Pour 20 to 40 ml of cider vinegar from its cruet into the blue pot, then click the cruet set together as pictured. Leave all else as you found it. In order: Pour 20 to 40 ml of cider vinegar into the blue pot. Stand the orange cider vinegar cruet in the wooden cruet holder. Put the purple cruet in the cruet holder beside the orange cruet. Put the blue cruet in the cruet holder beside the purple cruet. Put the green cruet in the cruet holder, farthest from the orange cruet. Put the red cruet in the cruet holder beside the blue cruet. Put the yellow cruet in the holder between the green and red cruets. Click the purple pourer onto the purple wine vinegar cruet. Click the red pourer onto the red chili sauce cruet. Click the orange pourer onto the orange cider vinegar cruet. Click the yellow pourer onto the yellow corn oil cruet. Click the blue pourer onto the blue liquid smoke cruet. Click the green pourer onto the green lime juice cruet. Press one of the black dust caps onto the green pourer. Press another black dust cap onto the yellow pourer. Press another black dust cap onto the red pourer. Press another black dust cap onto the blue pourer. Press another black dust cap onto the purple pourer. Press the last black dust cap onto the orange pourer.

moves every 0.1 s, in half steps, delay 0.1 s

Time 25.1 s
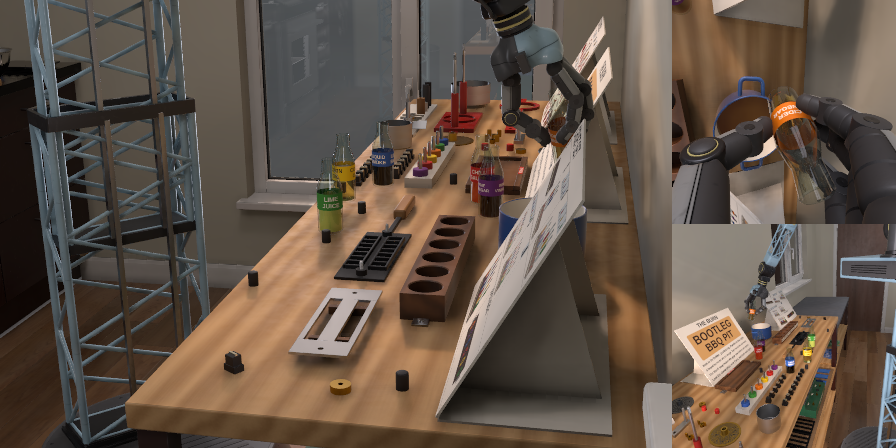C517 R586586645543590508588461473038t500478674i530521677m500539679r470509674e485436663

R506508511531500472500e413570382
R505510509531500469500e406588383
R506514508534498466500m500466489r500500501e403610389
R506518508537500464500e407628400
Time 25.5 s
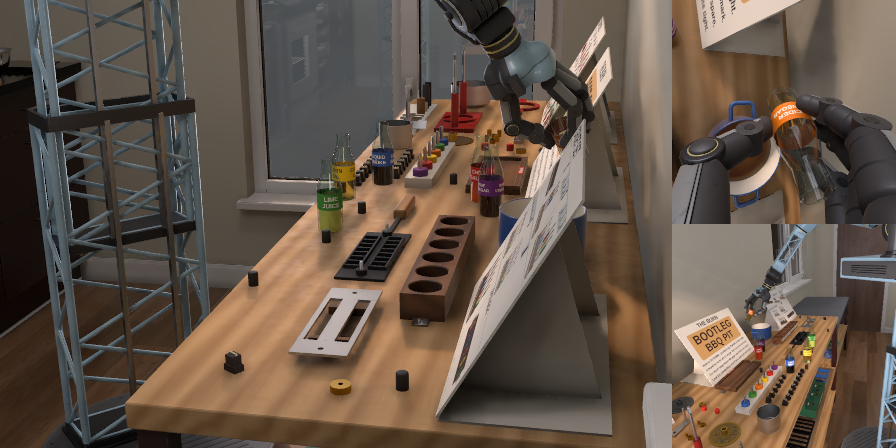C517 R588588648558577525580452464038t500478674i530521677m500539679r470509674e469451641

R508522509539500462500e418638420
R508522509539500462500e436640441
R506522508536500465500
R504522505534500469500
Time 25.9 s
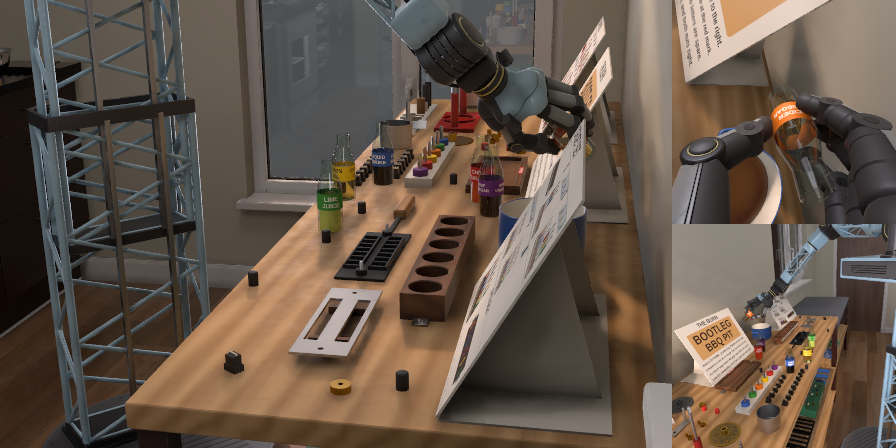C517 R590592650574553542567445451038t500478674i530521677m500539678r470510675e456477629

R501520502528500474500
R501516502522500479500
R501512502516500484500
R500508503511500488500
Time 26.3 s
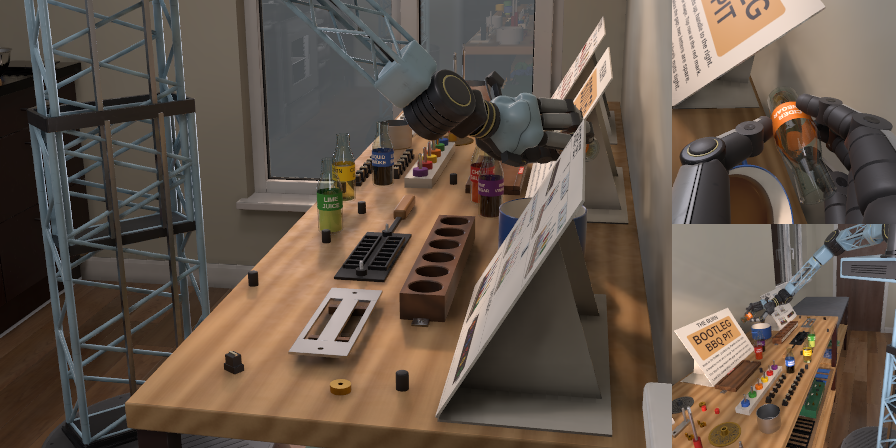C517 R591595650580533550559445441038t500478674i530521677m500539678r470510675e451495627

hold
R498500501
hold
hold
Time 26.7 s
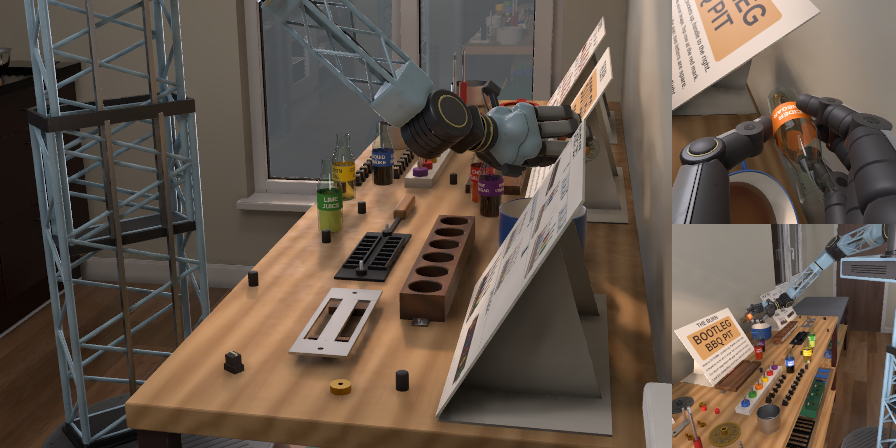C517 R591596651582528551557445439038t500478674i530521677m500539678r470510675e450498627

hold
hold
hold
hold
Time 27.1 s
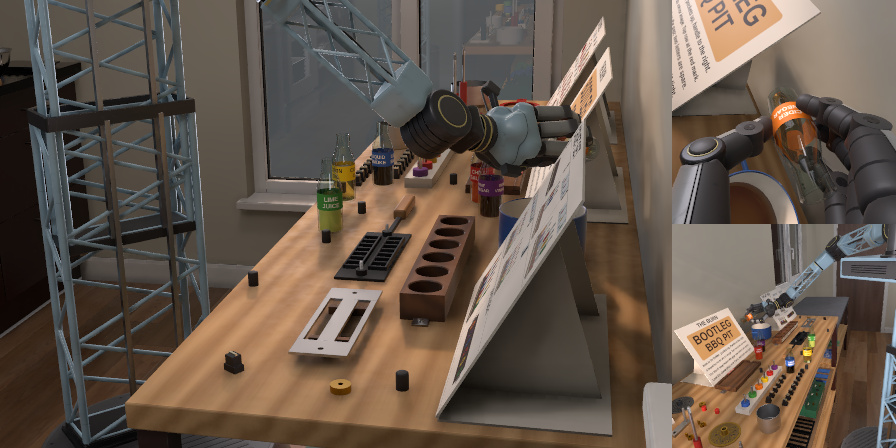C517 R591596651582528551557445439038t500478674i530521677m500539678r470510675e450498627

hold
hold
hold
R500504500506500495500
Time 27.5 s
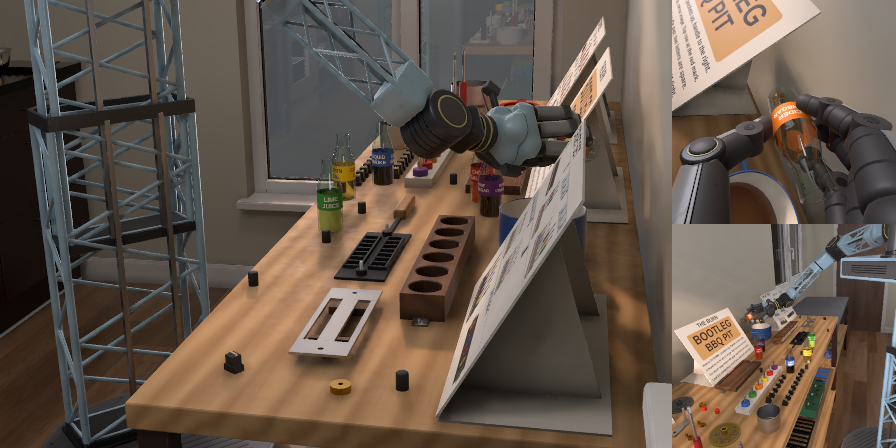C517 R591596651582528551557445439038t500478674i530521677m500539678r470510675e450498627

R500508500511500491500
R498512501514500489500
R500508500514502486500
R498510501513502487500
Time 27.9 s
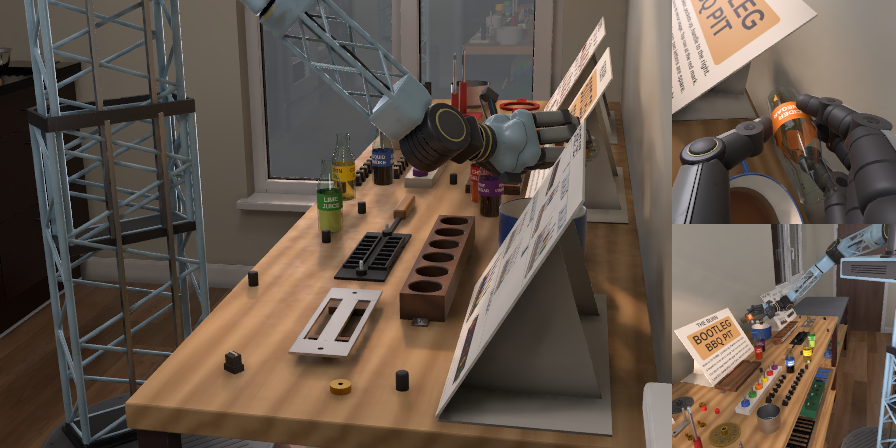C517 R591597651583520552554446435038t500478674i530521677m500539678r470510675e449507629

R500508500508500491500t500535481m500465488
R500504500505500496500
hold
hold
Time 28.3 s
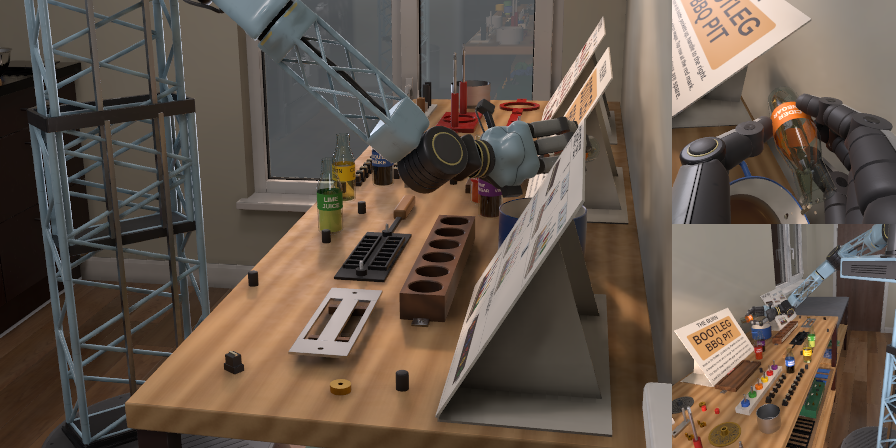C517 R591599651584512553551447432038t500478674i530521677m500539678r470510675e448512630

hold
R500498500
hold
hold
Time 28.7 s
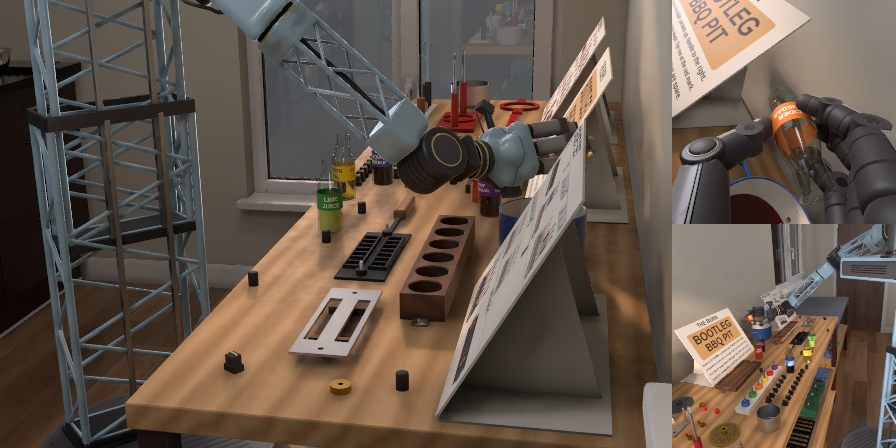C517 R591599651584512553550447432038t500478674i530521677m500539678r470510675e448512630

hold
hold
hold
hold
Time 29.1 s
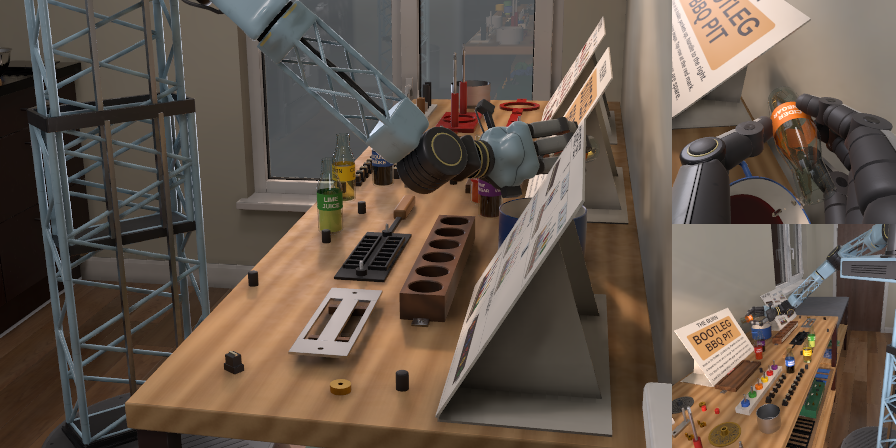C517 R591598651584512553550447432038t500478674i530521677m500539678r470510675e448512630

hold
hold
hold
hold
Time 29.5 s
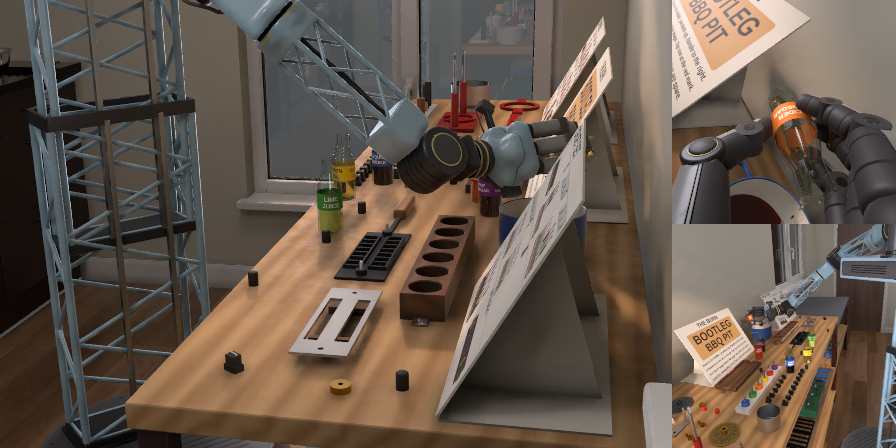C517 R591598651584512553550447432038t500478674i530521677m500539678r470510675e448512630

hold
R500496500497500503500
R500490500491500508500
R500482500485500513500
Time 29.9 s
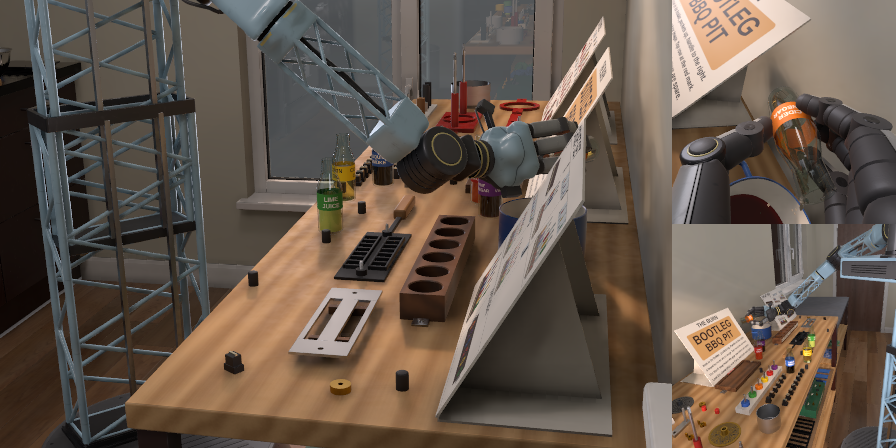C517 R591598651584514552551447432038t500478674i530521677m500539678r470510675e448509629

R499480498478500518500
R499476498472500526500
R497472497467500530500
R495466497463498533500
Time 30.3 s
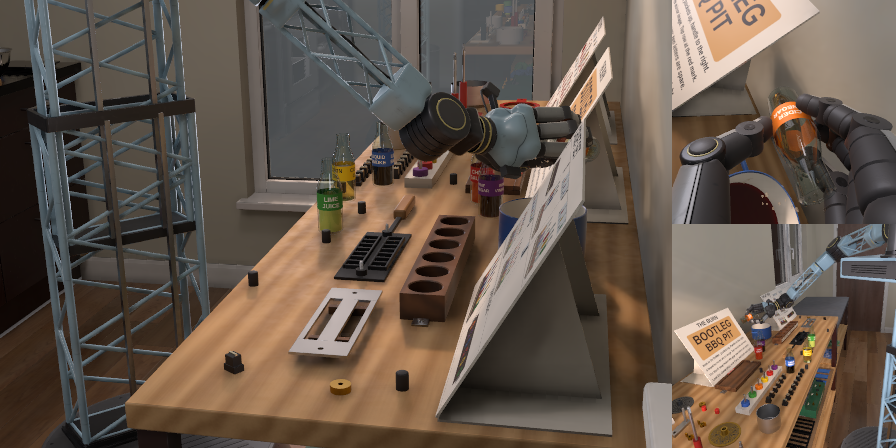C517 R591595650581534548559444441038t500478674i530521677m500539678r470510675e451489627

R493468495463498536500e546354524
R494468492461500538500e552358538
R491474492460500536500e567364556
R492474491463500533500e582366577
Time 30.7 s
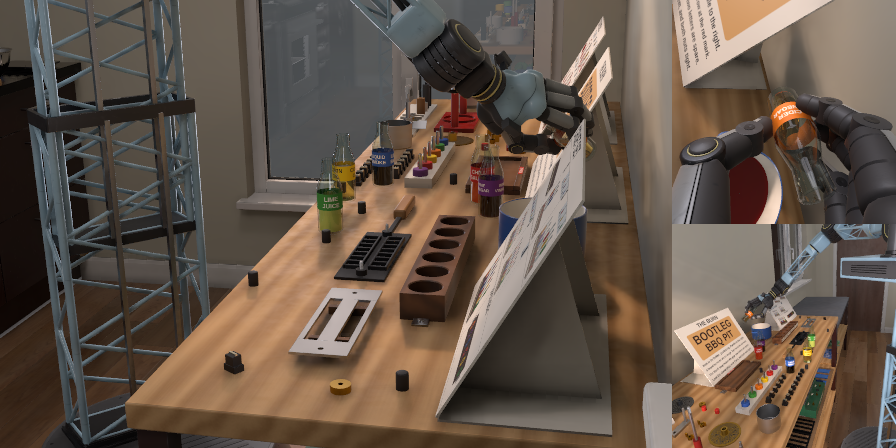C517 R589590649569564535572447456038t500478674i530521677m500539678r470510675e461462633

R494478492466500531500e591376594
R492482491469500531500e592392605
R491484489470500530500e589410611
R491486489470500527500e586428613
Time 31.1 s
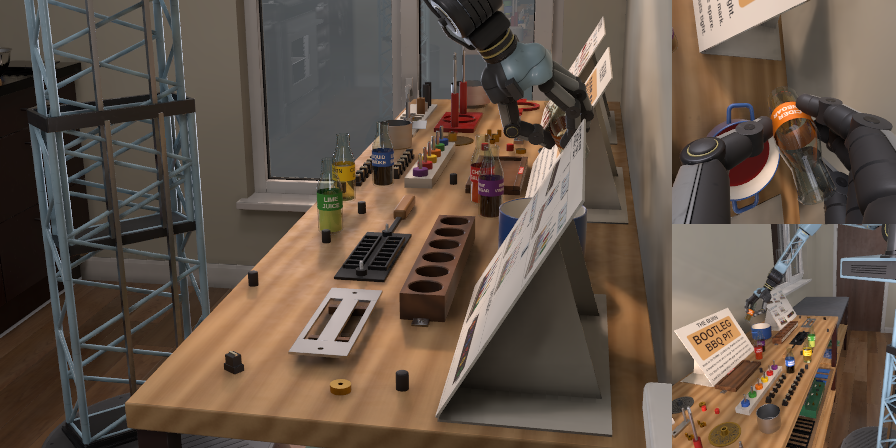C517 R587586646553583518583454468038t500478674i530521677m500539678r470510675e477440652

R491488492470500527500e584442617
R491490492470500527500e582454621
R490492490470500527500t500535482i500478491e578468622
R490494490474500525500e571482618
